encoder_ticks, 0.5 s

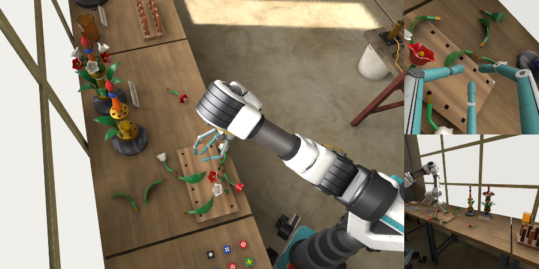R joints 149 51 80 121 -80 -78 -70, 84 -628 126, 59 -29 -75, -39 -92 5, 30, tips 0 -21 199, 18 11 199, -19 11 199. Torso joints 402. Base. Camera 535 -295 1289, -40 -29 -87, -60 80 1
3738,2632,2956,3420,1133,1165,1256,30,0,-21,199,18,11,199,-19,11,199,402,0,0,2048

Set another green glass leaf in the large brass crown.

3744,2792,3005,3287,1050,1051,902,30,0,-21,199,18,11,199,-19,11,199,402,0,0,2048
